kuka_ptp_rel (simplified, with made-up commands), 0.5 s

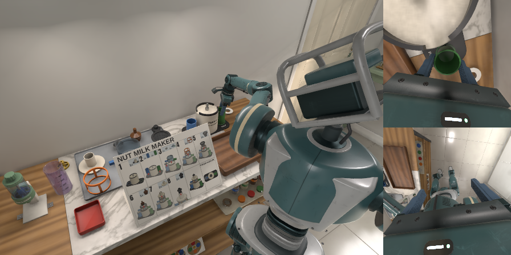R joints 160 24 -116 84 -30 106 -126, 333 -115 1419, 0 0 -100, 0 -100 0, 110. L joints 86 14 107 49 71 72 72, 465 606 953, -14 15 -98, 75 66 -1, 57. Torso joints 482. Base. Camera -530 -31 1734, 59 52 -62, 66 -75 0

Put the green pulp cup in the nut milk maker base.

R: PTP_REL {A1 -0.20, A2 -0.32, A3 -0.01, A4 -0.30, A5 -0.02, A6 -0.01, A7 -0.04}
L: PTP_REL {A1 -0.68, A2 0.76, A3 1.16, A4 -1.36, A5 -0.64, A6 -0.71, A7 0.78}
L: GRIP(50.9)
